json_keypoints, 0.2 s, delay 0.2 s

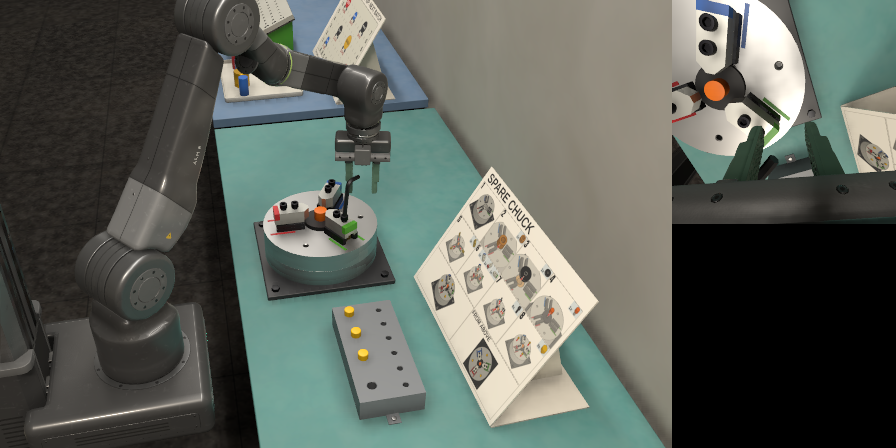R 530 293 207, 0 0 -100, 97 -26 0, 40. Base. Camera 195 -969 1051, 17 79 -59, 98 -22 0
{"arm": {"points": [529.6, 292.8, 327.3, 500.9, 300.4, 207.3, 558.6, 284.8, 207.4]}, "base": [0.0, 0.0, 0.000]}

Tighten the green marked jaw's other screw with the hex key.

{"arm": {"points": [528.6, 243.3, 327.3, 500.4, 252.8, 207.3, 556.6, 233.1, 207.3]}, "base": [-0.1, -0.1, 0.000]}
